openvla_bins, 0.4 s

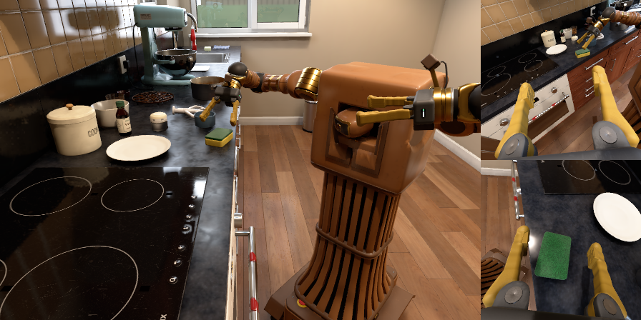R -76 -136 1076, -32 87 -38, -91 -18 37, 100. L 272 -107 682, -84 -1 54, 50 -43 76, 100. Camera 1350, -1 -89 -45

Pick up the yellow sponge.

128 159 141 128 126 127 255 128 128 128 128 128 128 255
